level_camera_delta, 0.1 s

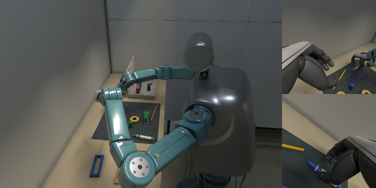R -181 729 1118, 0 100 0, -95 0 32, 33, tips 15 23 124, 21 71 126, 4 71 125. L -148 507 815, 27 71 65, 92 0 -39, 29, tips 15 -25 124, 21 -69 126, 4 -69 125. Base. Camera 776, 0 50 87, 100 1 0

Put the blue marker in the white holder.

R500521501500500500501t499500500i500501500m500501500 Lt500500500m500501500 B500500500
